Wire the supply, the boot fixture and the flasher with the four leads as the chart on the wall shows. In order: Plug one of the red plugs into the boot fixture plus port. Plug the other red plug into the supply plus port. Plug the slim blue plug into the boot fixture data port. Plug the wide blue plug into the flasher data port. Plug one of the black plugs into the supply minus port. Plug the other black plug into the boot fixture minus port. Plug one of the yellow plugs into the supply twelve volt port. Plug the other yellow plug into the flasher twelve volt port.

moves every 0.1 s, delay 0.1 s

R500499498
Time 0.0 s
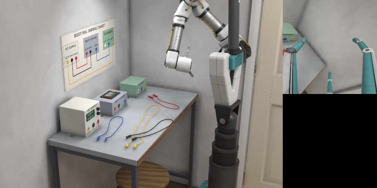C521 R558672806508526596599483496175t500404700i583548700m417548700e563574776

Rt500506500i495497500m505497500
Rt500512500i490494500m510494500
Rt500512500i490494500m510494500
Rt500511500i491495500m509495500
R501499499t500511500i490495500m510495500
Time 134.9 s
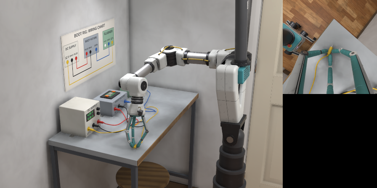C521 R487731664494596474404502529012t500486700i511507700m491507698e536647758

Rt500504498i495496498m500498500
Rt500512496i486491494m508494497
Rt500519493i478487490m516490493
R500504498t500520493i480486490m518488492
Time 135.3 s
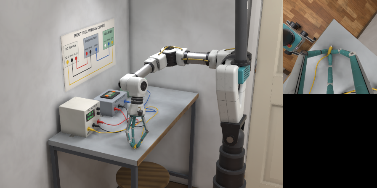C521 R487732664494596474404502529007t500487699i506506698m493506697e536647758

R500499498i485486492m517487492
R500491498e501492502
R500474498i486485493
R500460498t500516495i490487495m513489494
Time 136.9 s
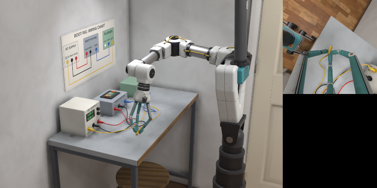C521 R491717676483596478410494543005t500487699i504505698m494505697e543635768

R524484561504522507500t500519493i482487491m516488492
R522485562504521507500t500520493i481486490m517487491
R521487562504521506500
R520488563504520506500i482486490m518488491
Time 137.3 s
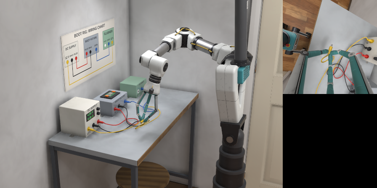C521 R498712698470595488424484564005t500488699i504506698m494505697e558627783

R519489563504520505500
R518490563504520504500t500516494i485488492m514489493e552493529
R516491564504520504500t500514495i488489493m512491494e552495526
R515493564503519503500i489489494m511491495e554497523
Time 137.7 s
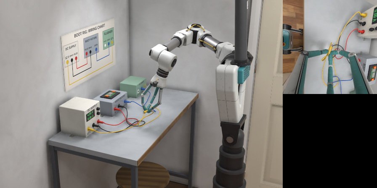C521 R504708720463593499442478578005t500488699i504506698m494506697e575624794

R514494565503518503500
R513495566502518502500
R512496566502518502500
R510498566502517502500
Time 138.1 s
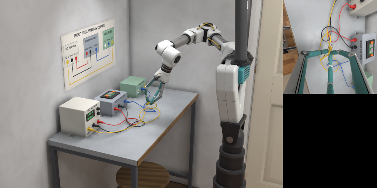C521 R508706743460591509461474588005t500488699i504506698m494506697e593624801

R509500566501517501500
R509500566501517501500e545509507
R509501566500517500500
R508501566500517501500
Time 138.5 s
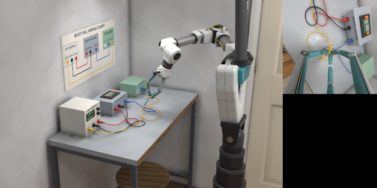C521 R512707766462591517479473594005t500488699i504506698m494506697e609627805

R509502567499517500500
R509503567498517501500
R510504567497518501500
R510505567496519501500e524508500
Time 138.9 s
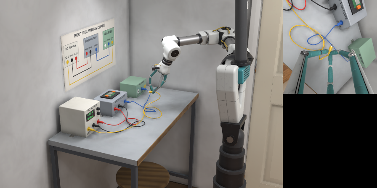C521 R515708789465591523498475597005t500488699i504506698m494506697e620631806

R511507567495520501500
R511508567494520501500
R512511566491521501500
R513514566489523501500
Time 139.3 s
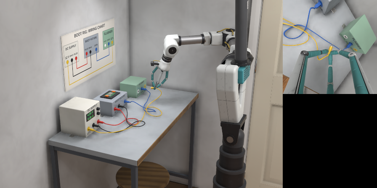C521 R519711812470592524520482596005t500488699i504506698m494506697e628633805

R511517565487523502500
R507520564486523502500
R500520559488520502500e482507502
R490519552490517502500e471504502
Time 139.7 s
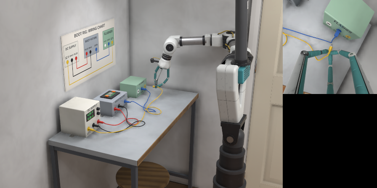C521 R522717834474595516545497589005t500488699i504506698m494506697e629637806

R483515540494512502500e466505502
R479512528
R482507516499503501500i488489494m513490494
R489503507i489489494m512491494
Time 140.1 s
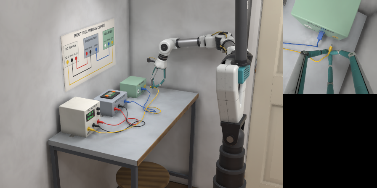C521 R517723847474596512556505583005t500488699i504506698m494506697e619638806

hold
hold
hold
hold
hold
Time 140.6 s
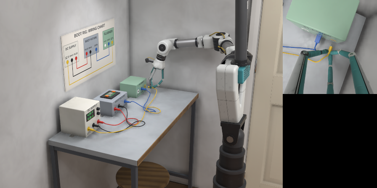C521 R515724848474596512556505582005t500488699i504506698m494506697e616639806

R497497500500500498500
R493495501499500496500
R490495502499500495500
R492496502
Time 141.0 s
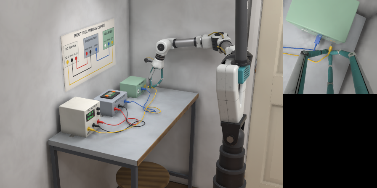C521 R514723849476597511556504582005t500488699i504506698m494506697e614639806

R494497501
R496498501500501500500
R495498500
R495498501
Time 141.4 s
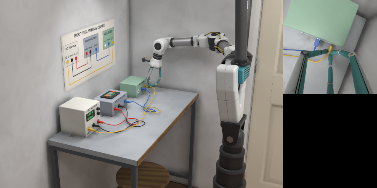C521 R512723850479597511557504582005t500488699i504506698m494506697e608638806

hold
Ri488489494m513490494
Rt500516494i486487492m516488492
Rt500518494i483486491m518487491
Rt500519493i482485490m519486490
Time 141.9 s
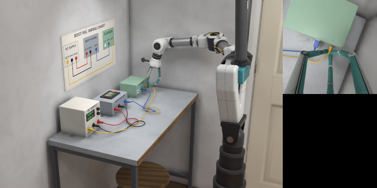C521 R511723850479597510557504582005t500488699i503506698m494506697e607638805

hold
R498498500
R496498500501500501500
R495498500501500502500
R494498501502500503500
hold
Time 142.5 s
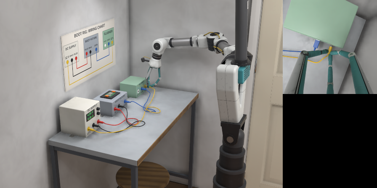C521 R510723850478597511557504582005t500488699i503506698m494506697e607639805

Ri484486491m519487490
hold
hold
R495497500501500503500
R494497501502500505500
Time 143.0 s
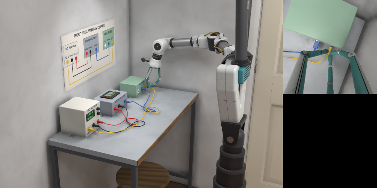C521 R510723851477597512557504582005t500488699i503506698m494506697e607639805

R494498501503500507500
R493498502503500508500
R492497502503500507500
R493497502503500506500i486485491
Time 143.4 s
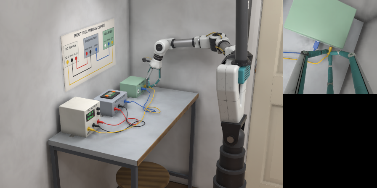C521 R509723851472595513556505582005t500488699i502506697m493506697e611639806

R494497501
R494498501
R496498500
R499498499
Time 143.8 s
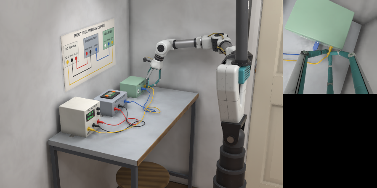C521 R509723851468594515556506583006t500488699i501506697m492506697e613640806

R502498498
R504499498t499514495i490488494m516490493
R504499497t500505498i496496498m505497498
R504498497t500499500i499500500m499500501
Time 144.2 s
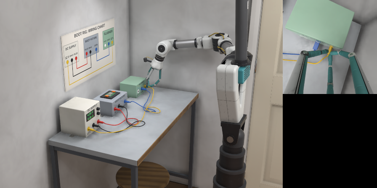C521 R509723851467593516556506583005t500488699i503506697m493506697e615640806

R506498496t500499500i500501500m497501501
R507497496t500499500i500501499m497501500
R507497496t500498500i501501499m497501500
Rt500494500i507503500m494503500
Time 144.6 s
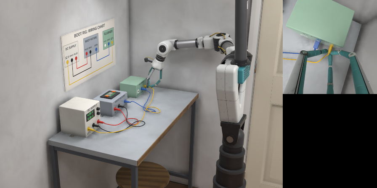C521 R510723850467593516556506583010t500486699i504507698m491507698e617640806

Rt500493500i511504501m494503501
Rt500496500i511503501m494502501
Ri507501501m496501501
Ri504500501
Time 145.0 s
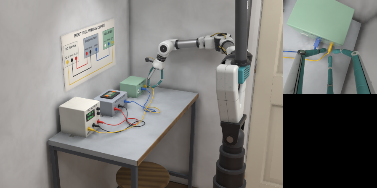C521 R511723850467593516556506583025t500479699i514511698m485510698e618640806

hold
Rm499500501
R500497498
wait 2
R500498498
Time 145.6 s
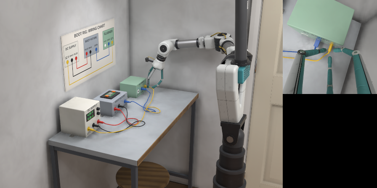C521 R511722850467593516556506583029t500479699i517511699m482511700e618640806

hold
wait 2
Re500511500
Re500517500
Re500522500
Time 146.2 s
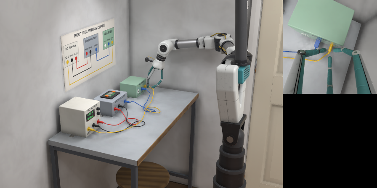C521 R511722850467593516556506583029t500479699i517511699m482511700e618640806

Re502522499
Re500523499
Re499522499
Re499523498
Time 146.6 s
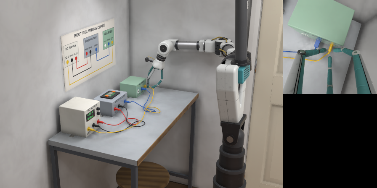C521 R511722850467593516556506583029t500479699i517511699m482510700e619647806

Re497523498
Re498524497
Re496524497
Re496525496
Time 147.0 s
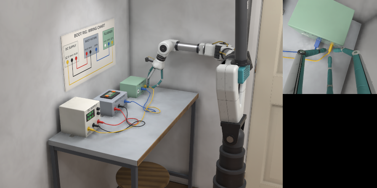C521 R511722850467593516556506583029t500479699i517511699m482510700e619654805

Re495526495
Re494528494
Re493527494
Re492528493
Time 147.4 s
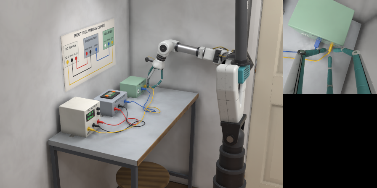C521 R511722850467593516556506583029t500479699i517511699m482510700e618662804

Re491528492
Re489529491
Re488529490
Re486530488
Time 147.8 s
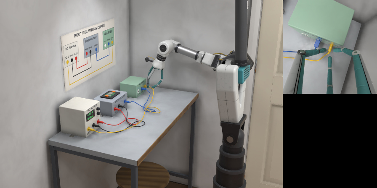C521 R511722850467593516556506583029t500479699i517511699m482510700e616671802

Re484530487
Re483528486
hold
hold
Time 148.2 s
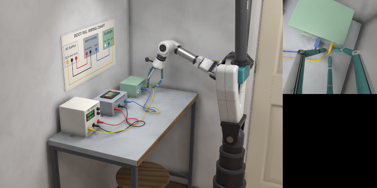C521 R511722850467593515556506583029t500479699i517511699m482510700e611681798

hold
hold
R511491492
R521483484501501500500e522501502
